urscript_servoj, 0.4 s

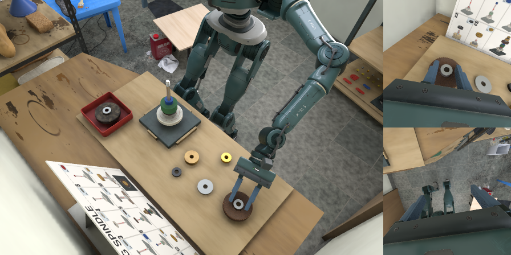R joints 121 51 -95 116 -64 98 -114, 368 -194 261, 0 0 -100, 0 -100 0, 110. L joints 79 64 -102 69 37 -16 -117, 653 531 56, 85 16 -51, 19 -98 0, 39. Torso joints 394. Base. Camera 975 597 857, -44 -35 -83, -66 75 3
servoj([2.1137, 0.8873, -1.6642, 2.0221, -1.1181, 1.7156, -1.9896]) # right
rq_move(0) # right
servoj([1.3734, 1.1206, -1.7785, 1.2030, 0.6496, -0.2788, -2.0429]) # left
rq_move(164) # left
set_torso([0.394])
set_base([0.000, 0.000, 0.0000])

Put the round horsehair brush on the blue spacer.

servoj([1.3674, 1.1152, -1.7755, 1.1951, 0.6443, -0.2745, -2.0376]) # left
rq_move(206) # left
set_base([0.000, 0.000, 0.0004])
